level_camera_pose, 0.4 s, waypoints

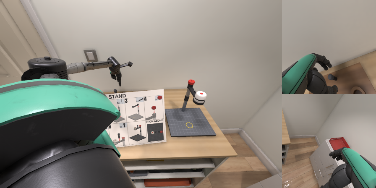R 470 204 -96, 0 100 0, 78 0 62, 96, tips 15 -12 123, 21 106 124, 4 106 125, -13 107 122, -28 104 102. L -186 431 714, -1 100 0, 26 0 -97, 52, tips 15 -13 124, 24 -80 126, 6 -80 125, -10 -41 66, -22 -40 59. Base. Head 52 36. Camera 593, -2 61 79, 100 4 0
R618551226500600500578500562096t500500500i500500500m500500500r500500500l500500500 L454608429499600500526500403052t500500500i500500500m500500500r500500500l500500500 B500500500 E500500

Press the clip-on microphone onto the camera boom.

L439617435499600500526500403053i500501500m500501500l500500499
